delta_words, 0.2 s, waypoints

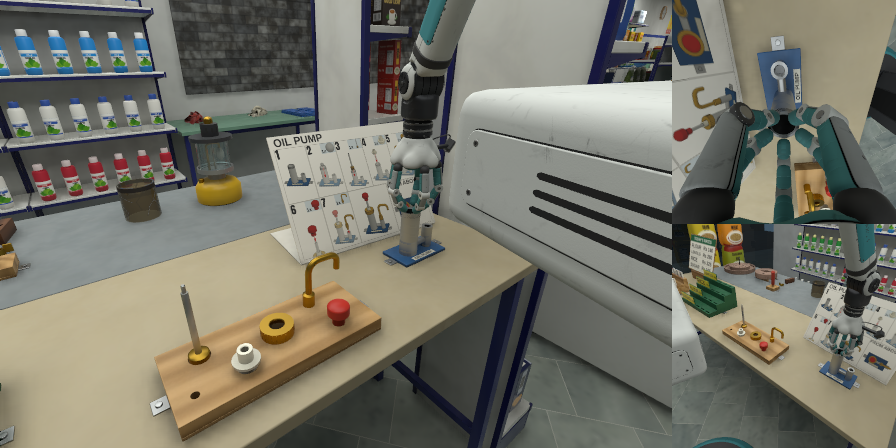R 165 289 725, 1 100 0, -40 0 -92, 29, tips 0 -22 146, 21 -7 146, 13 18 146, -14 18 146, -21 -7 146. Camera 420, -1 42 91, 100 1 0

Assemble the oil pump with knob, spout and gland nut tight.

R close 1t500501500i500500500m500500500r500500500l500500499
